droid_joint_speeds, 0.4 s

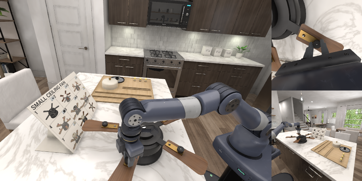R joints 3 66 21 0 93 168, 718 -40 140, 0 0 -100, -15 99 0, 26. Torso joints 560. Base. Camera 835 265 614, -33 -82 -47, -94 34 7

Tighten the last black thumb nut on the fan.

[0.01, 0.00, -0.01, 0.02, 0.02, -1.74, 0.67, 0.000, 0.000, 0.000, 0.000]
